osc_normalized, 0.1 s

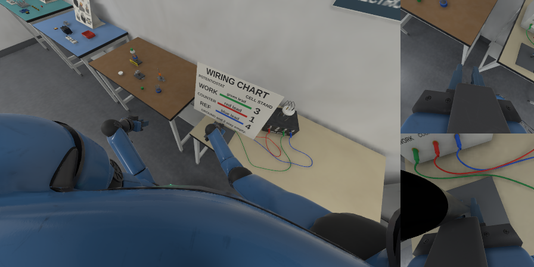R 612 -31 45, 55 -30 -78, -48 -88 0, 18. L 445 425 238, 66 -6 -75, -8 -100 0, 24. Base. Camera 97 15 882, 47 11 -88, 22 -98 0

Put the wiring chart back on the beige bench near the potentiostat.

[0.024, -0.054, 0.000, 0.004, 0.005, -0.026, 1.00, 0.000, 0.000, 0.000, 0.000, 0.000, 0.000, 0.48, 0.000, 0.000, 0.000]
